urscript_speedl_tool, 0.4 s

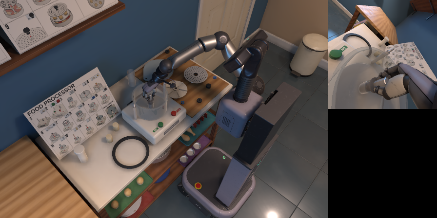R -69 1092 905, -1 100 2, -90 0 -43, 8, tips 12 28 105, 20 49 105, 5 47 106, -8 36 47. Base. Camera 1257, 0 80 61, 100 0 0

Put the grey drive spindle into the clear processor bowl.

speedl(in_tool([0.000, 0.000, 0.000, 0.00, 0.00, 0.00]), a=5)
rq_move(214)
set_thumb([-0.002, -0.044, 0.012])
set_index([0.003, 0.026, 0.006])
set_middle([0.001, 0.022, 0.006])
set_ring([0.000, 0.000, 0.000])
set_base([0.000, 0.000, 0.000])
